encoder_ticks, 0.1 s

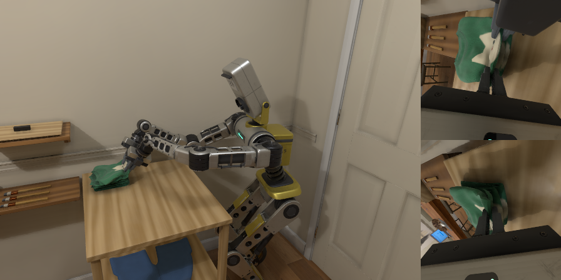R joints 63 2 -15 60 25 -88 89, 675 -115 858, 49 27 -83, -81 -21 -55, 8. L joints 90 6 -90 59 67 -59 -21, 655 -36 857, 58 -22 -78, -81 -21 -54, 6. Torso joints 265. Base. Camera 501 1220 1488, -18 -91 -36, -98 18 2
2760,2073,1876,2736,2337,1046,3061,8,3073,2112,1024,2724,2807,1382,1807,6,265,0,0,2048

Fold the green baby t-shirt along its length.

2758,2074,1876,2737,2337,1048,3061,8,3073,2112,1020,2725,2809,1385,1808,4,268,0,0,2048
